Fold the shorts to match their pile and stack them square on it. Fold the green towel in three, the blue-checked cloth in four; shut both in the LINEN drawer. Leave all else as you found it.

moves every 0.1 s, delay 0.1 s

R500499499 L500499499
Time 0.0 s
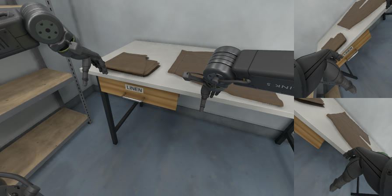C536 R552573348500600500543500590081t513490603i518589604m503590605r489590602l476588586e589519267 L455552356500600500457500410080t513510603i518411604m503410605r489410602l476412586e391526285 E526536

E490499
E466497
E433493
E400490
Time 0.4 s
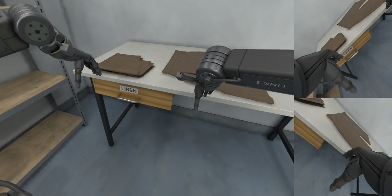C536 R543573351500600500537500593081t513490603i518589604m503590605r489590602l476588586e586519273 L445553352500600500464500407080t513510603i518411604m503410605r489410602l476412586e387526277 E522536

E379487
E373487
E385488
E413491
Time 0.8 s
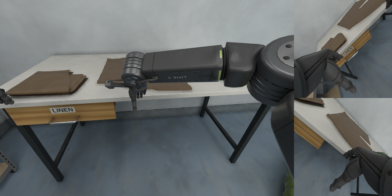C533 R480574356500600500488500599081t513490603i518589604m503590605r489590602l476588586e555520308 L394554311500600500512500401080t513510603i518411604m503410605r489410602l476412586e378527217 E494533

E449495
hold
hold
hold
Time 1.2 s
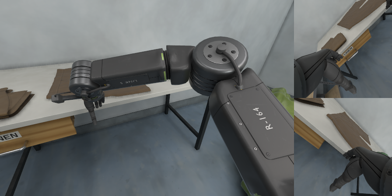C531 R451575347500600500466500594081t513490603i518589604m503590605r489590602l476588586e535521318 L378554284500600500535500406080t513510603i518411604m503410605r489410602l476412586e384527188 E480532

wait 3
E496500
E477500
E447500
E413500
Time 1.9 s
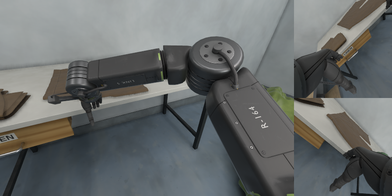C531 R450575347501600500464500593081t513490603i518589604m503590605r489590602l476588586e534521318 L377554282500600500536500407080t513510603i518411604m503410605r489410602l476412586e385527187 E479532

E386500
E371500
E373500
L502499500 E392500
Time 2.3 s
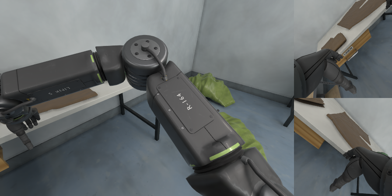C531 R411575321500600500433500575081t513490603i518589604m503590605r489590602l476588586e500521324 L366554234500600500567500426080t513510603i518411604m503410605r489410602l476412586e407527148 E459532

E424500
hold
hold
hold
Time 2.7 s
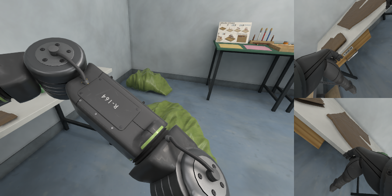C531 R379575271500600500407500537081t513490603i518589604m503590605r489590602l476588586e458521314 L378554174500600500593500463080t513510603i518411604m503410605r489410602l476412586e453527115 E432532

hold
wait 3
E507500
E527501
E558502
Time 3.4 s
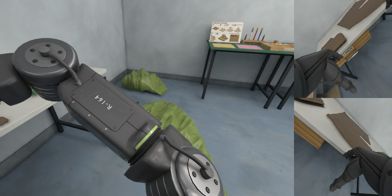C531 R379575269500600500407500536081t513490603i518589604m503590605r489590602l476588586e456521313 L378554172500600500593500464080t513510603i518411604m503410605r489410602l476412586e454527114 E431532

E592504
E621505
E641506
E649506
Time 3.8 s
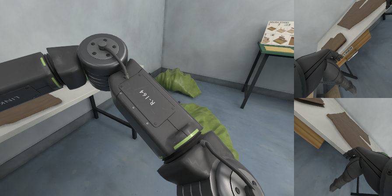C532 R398575306500600500423500564081t513490603i518589604m503590605r489590602l476588586e485520323 L367554214500600500577500437080t513510603i518411604m503410605r489410602l476412586e420527135 E450532

E646506
E631506
E606505
E572503
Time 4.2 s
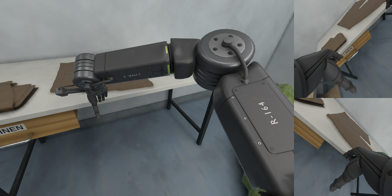C533 R462574352500600500474500597081t513490603i518589604m503590605r489590602l476588586e543520315 L383553295500600500526500403080t513510603i518411604m503410605r489410602l476412586e381526200 E486534

hold
hold
hold
hold
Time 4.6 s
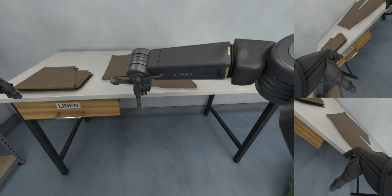C534 R493574358500600500499500600081t513490603i518589604m503590605r489590602l476588586e563520302 L403553322500600500502500400080t513510603i518411604m503410605r489410602l476412586e377526230 E500534

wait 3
R501500499
L501500499
hold
Re500498501 Le499498501
Re500496502 Le498497501
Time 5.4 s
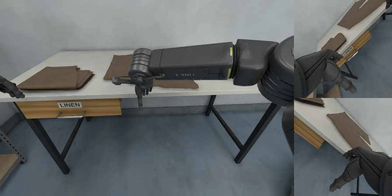C534 R494574358500600500499500600081t513490603i518589604m503590605r489590602l476588586e563520302 L404553322500600500501500400080t513510603i518411604m503410605r489410602l476412586e377526230 E500534

Re500494503 Le498496501
Re499494503 Le497496501
Re499494503 Le497495500
R501500499e499493503 Le497494500
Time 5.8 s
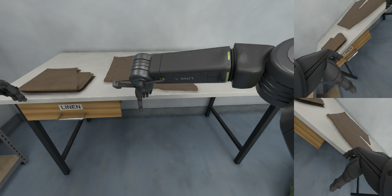C534 R494578358500600500499500600081t513490603i518589604m503590605r489590602l476588586e563521302 L404557322500600500501500400080t513510603i518411604m503410605r489410602l476412586e377529230 E500534

R501500499e499492503 Le497493500
Re499491503 Le497492500
Re498490504 Le497491500
Re498490504 Le497490500
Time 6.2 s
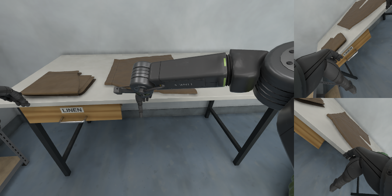C534 R494583358500600500499500600081t513490603i518589604m503590605r489590602l476588586e563524303 L404562322500600500501500400080t513510603i518411604m503410605r489410602l476412586e376532230 E500534

Re498489505 Le497487500
Re498489505 Le498485499
R501500499e497488505 Le498482499
Re497488505 L501500499e499481499
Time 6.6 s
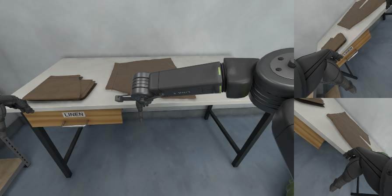C534 R494590358500600500499500600081t513490603i518589604m503590605r489590602l476588586e563527305 L404570322500600500501500400080t513510603i518411604m503410605r489410602l476412586e375535230 E500534

Re497488505 Le499479500
Re497488505 Le499479500
Re496488505 Le499478501
Re496488505 Le499478501
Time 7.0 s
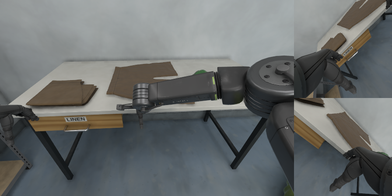C534 R494599358500600500499500600081t513490603i518589604m503590605r489590602l476588586e562531306 L404578322500600500501500400080t513510603i518411604m503410605r489410602l476412586e375536229 E500534

Re496488505 Le499479502
Re496489505 Le499479503
Re495489504 Le498480504
Re495489504 Le498481504
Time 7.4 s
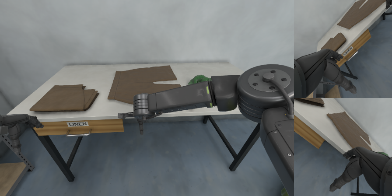C534 R494607358500600500499500600081t513490603i518589604m503590605r489590602l476588586e561535308 L404586322500600500501500400080t513510603i518411604m503410605r489410602l476412586e374536230 E500534

Re495490504 Le498482504
Re495491504 Le498483505
Re495491504 Le498484505
Re495491503 Le498485505
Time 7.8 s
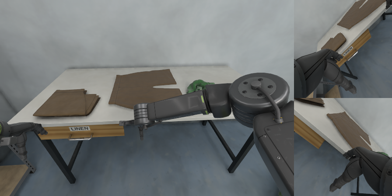C534 R494617358500600500499500600081t513490603i518589604m503590605r489590602l476588586e559541309 L403596322500600500501500400080t513510603i518411604m503410605r489410602l476412586e374539231 E500534

Re495492503 Le498487505
Re495492503 Le498487505
Re495491502 Le498487506
Re495492502 Le498488506
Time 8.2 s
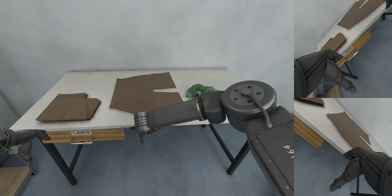C534 R494625358500600500499500600081t513490603i518589604m503590605r489590602l476588586e558546310 L404604322500600500501500400080t513510603i518411604m503410605r489410602l476412586e373542232 E500534

Re495492502 Le498490505
Re494493502 Le498490505
Re494493501 Le498490505
Re494493501 Le498491505
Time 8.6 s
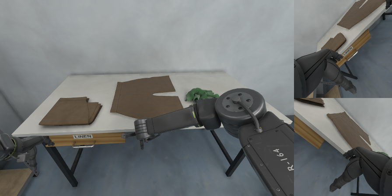C534 R494634358500600500499500600081t513490603i518589604m503590605r489590602l476588586e556551311 L404613322500600500501500400080t513510603i518411604m503410605r489410602l476412586e373545234 E500534

Re494493500 Le498490505
Re493492500 Le499490506
Re494493500 L501499498e499491506
Re494494499 Le499493504
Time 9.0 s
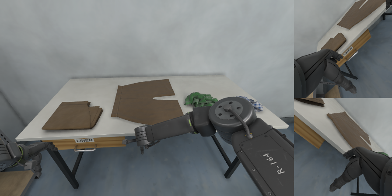C534 R494642358500600500499500600081t513490603i518589604m503590605r489590602l476588586e554557311 L404622322500600500501500400080t513510603i518411604m503410605r489410602l476412586e372550236 E500534

Re494495499 L501498499e500494504
Re495495499 Le500495504
Re495496499 Le500496504
Re496497499 Le500496503
